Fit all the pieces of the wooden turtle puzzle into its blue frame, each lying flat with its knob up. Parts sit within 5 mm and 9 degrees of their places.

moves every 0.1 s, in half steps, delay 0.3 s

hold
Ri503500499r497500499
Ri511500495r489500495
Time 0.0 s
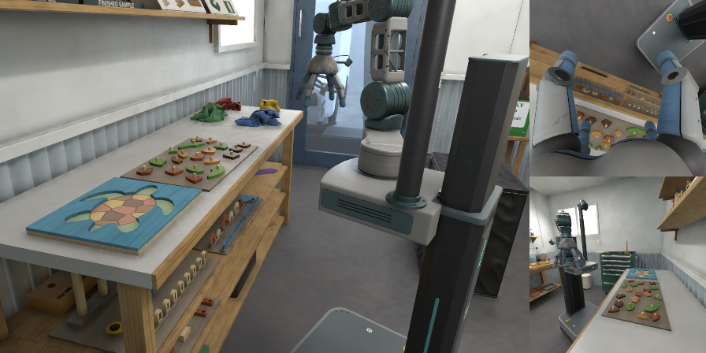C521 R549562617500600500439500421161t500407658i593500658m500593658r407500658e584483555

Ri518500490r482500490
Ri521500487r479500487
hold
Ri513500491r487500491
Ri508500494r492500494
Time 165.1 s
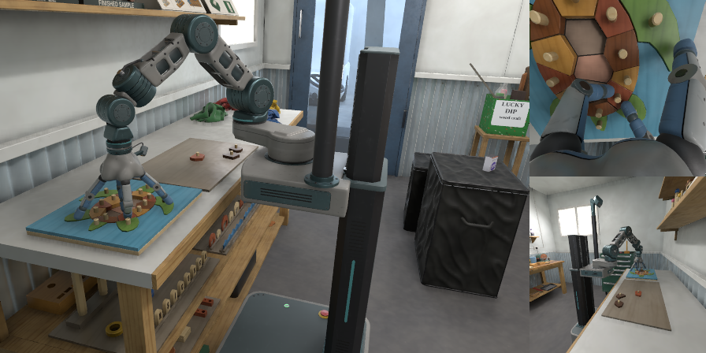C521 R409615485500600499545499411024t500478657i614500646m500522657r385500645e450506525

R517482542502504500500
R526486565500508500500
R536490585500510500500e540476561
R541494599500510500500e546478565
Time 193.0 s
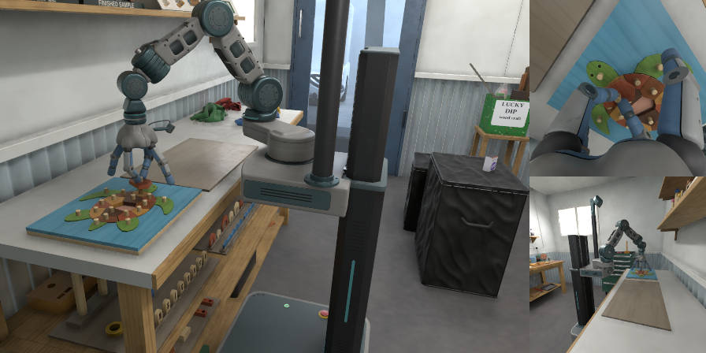C521 R408605517500600500474500403005t500488655i598500656m500512656r402500656e459497548

R489508458498486502500
R493514476498492500500
R496518490500496500500
R500522498
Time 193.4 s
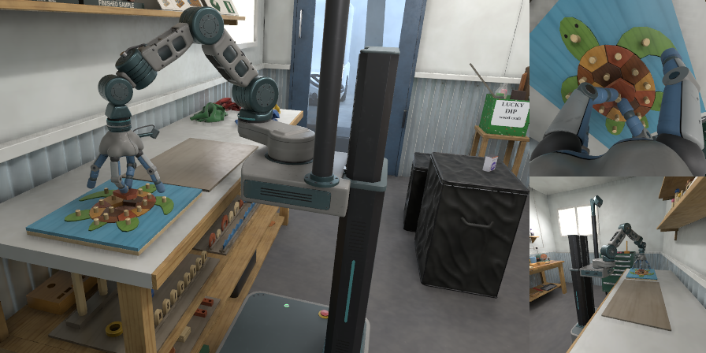C521 R403605501500600500493500400005t500488655i598500656m500512656r402500656e453501537

R500518502
hold
hold
hold
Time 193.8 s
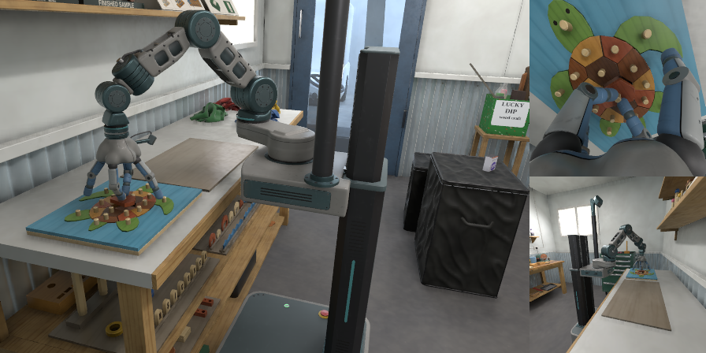C521 R403610498500600500496500400005t500488655i598500656m500512656r402500656e451504534

hold
R500502500500498500500
R500506500500494500500
R500506500
R500504500
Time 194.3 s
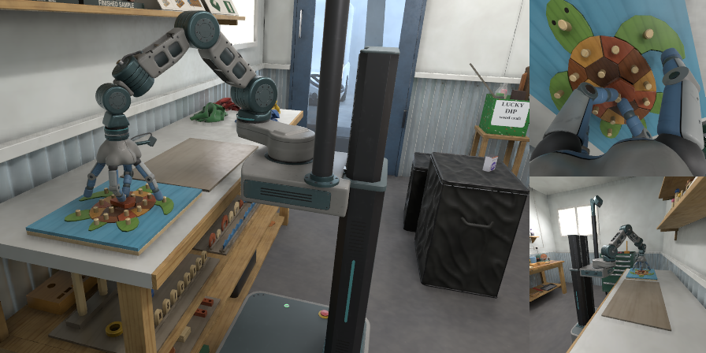C521 R403610499500600500496500400005t500488655i598500656m500512656r402500656e450504534

R500506500
R500512500
R500514500
R500512500
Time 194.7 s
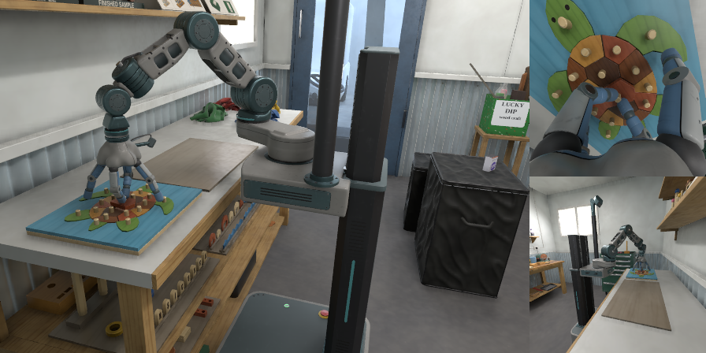C521 R403611499500600500498500400005t500488655i598500656m500512656r402500656e450504534

R500508500
R500506500
hold
hold
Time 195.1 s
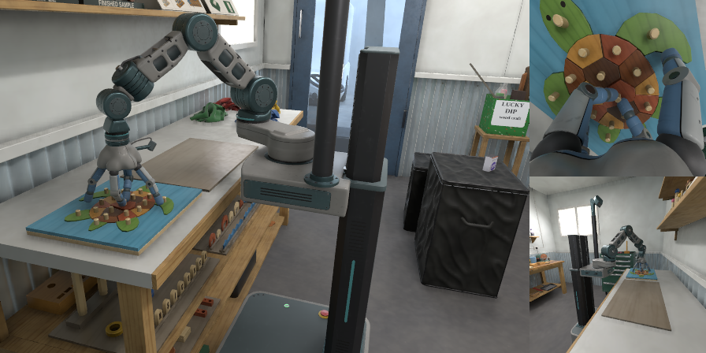C521 R403614499500600500498500400005t500488655i598500656m500512656r402500656e449506533

hold
R500498500t500508496m500485492
Rt500499500m500499500
Rt500498500m500502500
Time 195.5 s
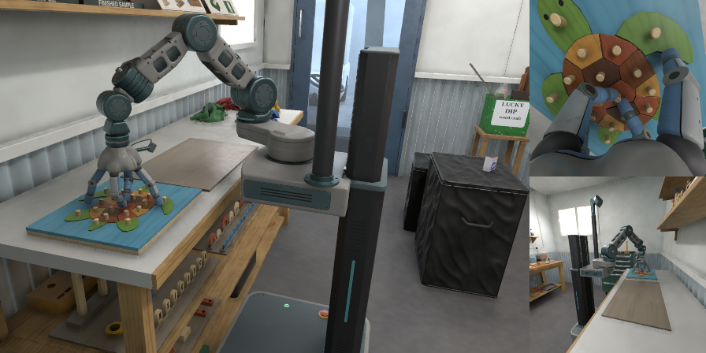C521 R403615499500600500498500400005t500488655i598500656m500512656r402500656e449506533

R500496500t500496500m500504500
R500486500t500490500i507500496m500512500r492500496
R502472502t500475501i515500491m500526500r485500492
R504452510t500478501i515500491m500523500r485500491
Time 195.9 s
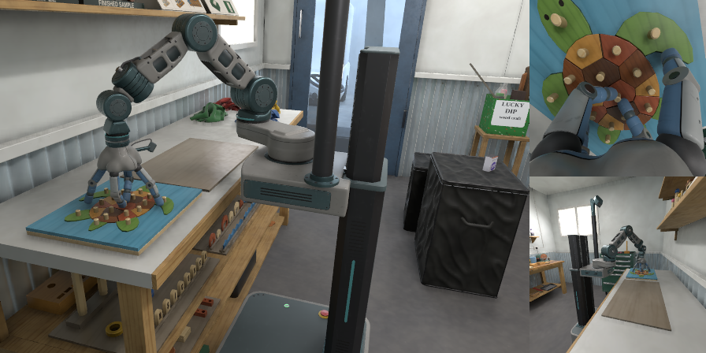C521 R403614499500600500498500400009t500485656i598500656m500513657r402500656e449506533

R505438520i514500491m500516501r486500490
R513436542i512500492r487500490
R518444565i510500492r490500492
R524458587i508500493m500501500
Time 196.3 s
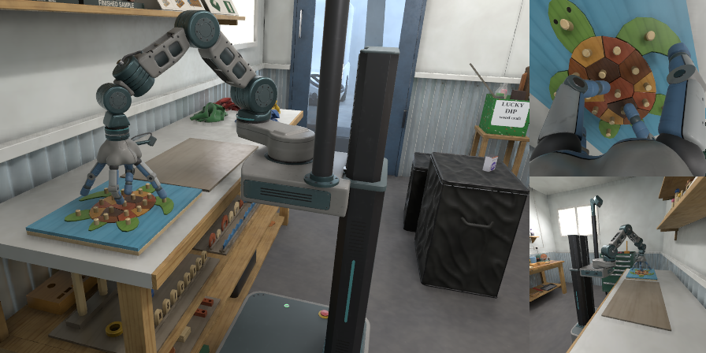C521 R403607500500600500498500400054t500463657i611500648m500536657r389500649e453501537

R527472599r496500497
R529482605
R529488607
R529492607r499500499
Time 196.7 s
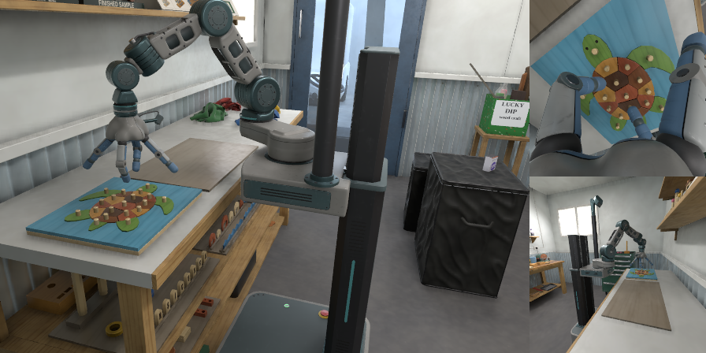C521 R407596515500600500498500400060t500460657i622500640m500539658r378500640e462494549

R529496607
R531500607
R531500605
R527500599e539500541
